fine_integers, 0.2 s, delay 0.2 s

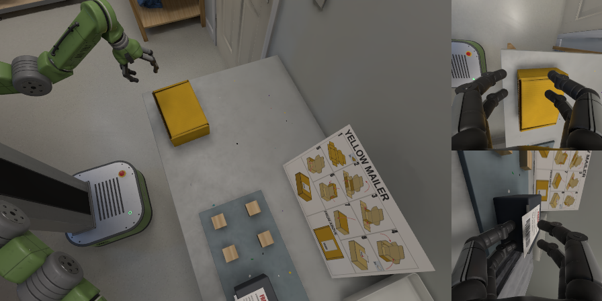R 566 -666 90, 94 4 -34, 34 2 94, 34, tips 19 -25 146, 18 25 146, -18 25 147, -18 -25 147. L 515 207 165, 21 2 -98, 98 6 21, 64, tips 18 40 146, 18 -40 146, -18 -40 147, -18 40 146. Base. Camera 586 -469 885, 15 34 -93, 94 -34 3
56564,-66611,8982,14353,14970,10431,3353,1869,-2482,14635,1842,2471,14632,-1842,2521,14667,-1842,-2494,14662,51509,20731,16455,20412,21820,2358,6411,1845,4037,14629,1842,-3974,14646,-1842,-4029,14657,-1842,3997,14626,0,0,0

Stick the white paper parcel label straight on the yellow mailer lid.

56548,-66621,8992,14358,14967,10406,2611,1869,-2082,14635,1842,2071,14632,-1842,2021,14667,-1842,-1994,14662,51482,20739,16464,20401,21813,2345,6383,1806,3955,14658,1842,-3982,14640,-1842,-3990,14616,-1842,4006,14619,12,10,-1
